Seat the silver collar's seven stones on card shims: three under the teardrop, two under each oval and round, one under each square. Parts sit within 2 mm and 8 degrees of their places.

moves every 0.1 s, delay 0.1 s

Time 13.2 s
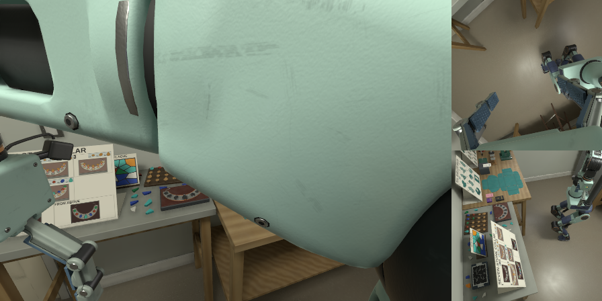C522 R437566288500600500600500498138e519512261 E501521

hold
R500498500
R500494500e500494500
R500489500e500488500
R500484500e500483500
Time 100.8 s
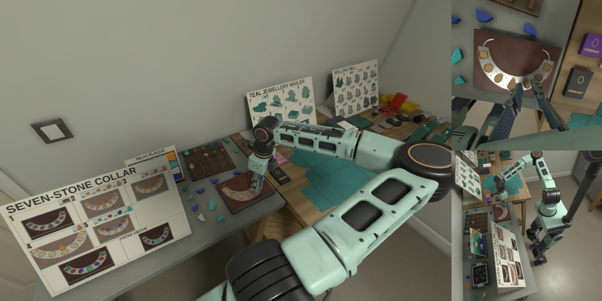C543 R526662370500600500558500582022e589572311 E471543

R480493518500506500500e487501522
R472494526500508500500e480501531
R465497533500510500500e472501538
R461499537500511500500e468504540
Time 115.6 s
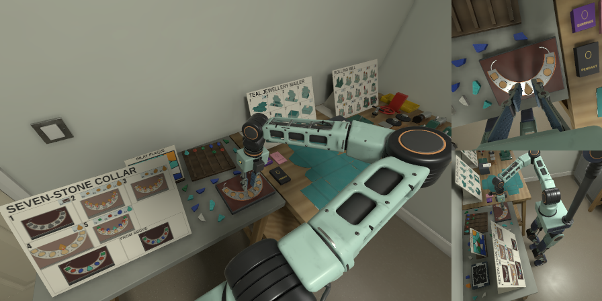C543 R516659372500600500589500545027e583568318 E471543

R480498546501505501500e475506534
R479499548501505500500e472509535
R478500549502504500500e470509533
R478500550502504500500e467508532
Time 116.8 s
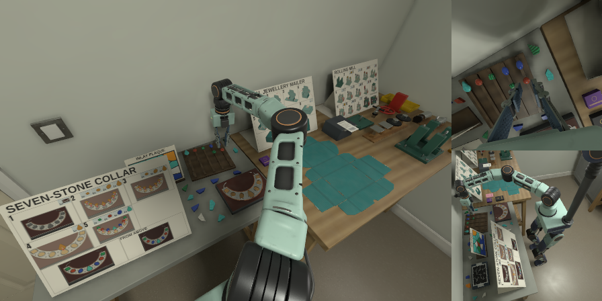C543 R489659434499600501597501526027e533582356 E471543

R491507522502502500500e471512507
R495507515
R497507509502501499500
R499505504
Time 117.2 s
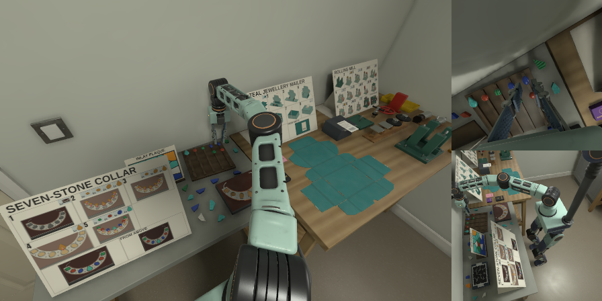C543 R486663441499600503597500523027e523587358 E471543

R500503502501500500500
hold
hold
hold
hold
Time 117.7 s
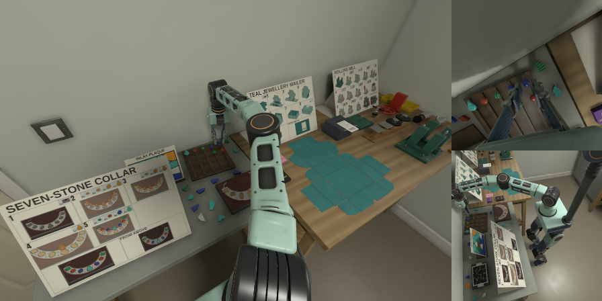C543 R486663441499600504597500524027e523587358 E471543

R499501500500495500500
R498503501500490500500
R499506501500492500500
R500508500
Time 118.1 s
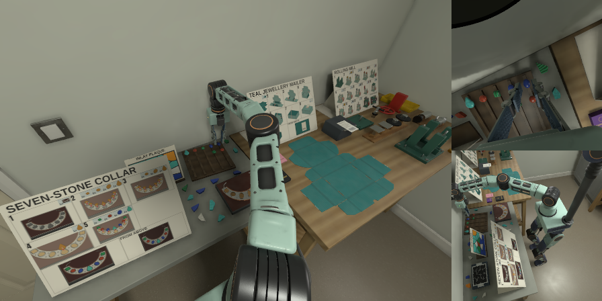C543 R486665441499600503594500533027e522588358 E471543

R500508499
R500507500
R500504500
hold
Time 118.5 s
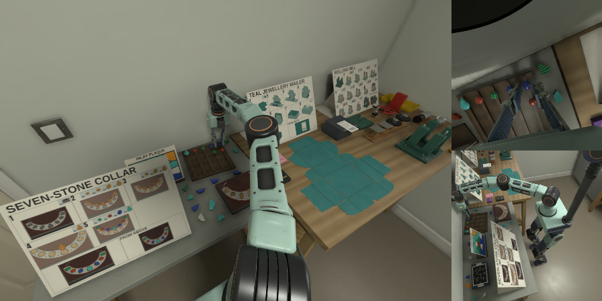C543 R486668441499600503594500533027e522589358 E471543

hold
R500500500500500500489
hold
hold
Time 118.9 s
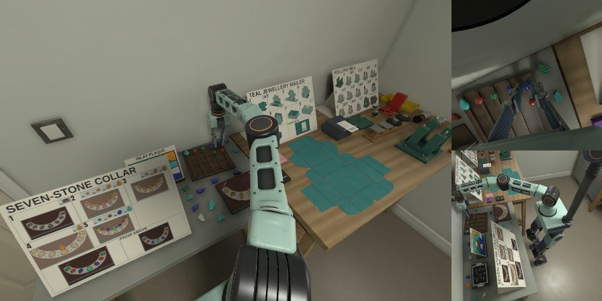C543 R486668441499600503594500533017e522589358 E471543

hold
R500499500
R500494500
R500489499
R502486494500501500500
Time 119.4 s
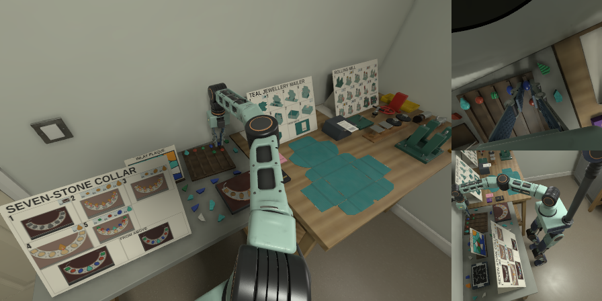C543 R486666441499600504594500533017e522588358 E471543

R505485487500502500500
R509485476500503500500e538484491
R511488466500504500500e545485488
R513493458499504500500e547484483
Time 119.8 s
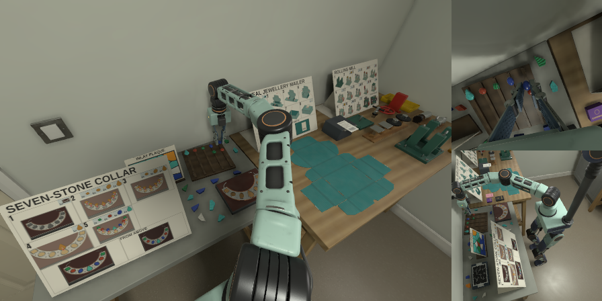C543 R488660433499600504595499530017e538581354 E471543

R515498452499505501500e547484480
R516501450499506501500e544487478
R515500451499506500500e538488477
R515500451498506500500e534488476
